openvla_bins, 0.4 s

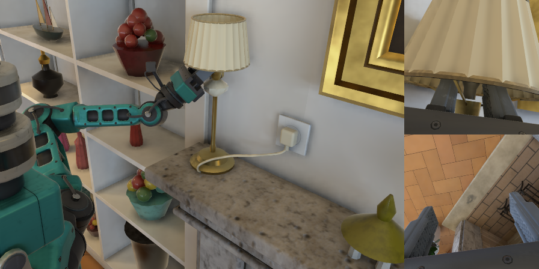R 168 427 365, -2 89 46, -3 -46 89, 94. L 34 -186 846, 74 -65 -16, 21 46 -87, 32. Camera 1659, 2 -89 -46

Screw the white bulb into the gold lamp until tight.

128 128 128 128 128 128 255 128 127 129 126 188 159 85
